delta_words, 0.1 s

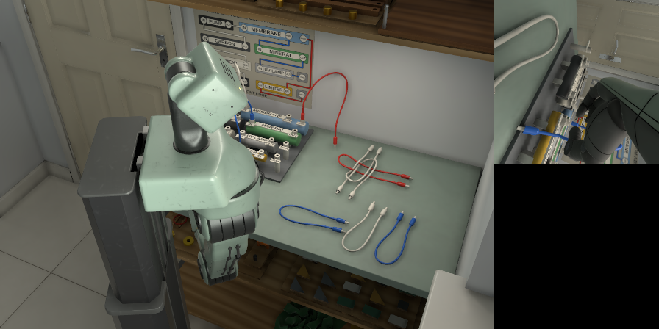R -123 1140 1451, 76 45 47, -53 0 85, 11, tips 22 35 128, 24 77 131, 8 53 90, -14 48 80. Base. Camera 1249, -3 65 76, 100 4 0

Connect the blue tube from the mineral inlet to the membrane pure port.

R left 2 down 5 near 10 ccw 9 tipright 1 open 1t500499500i500500500m500500500r500500500
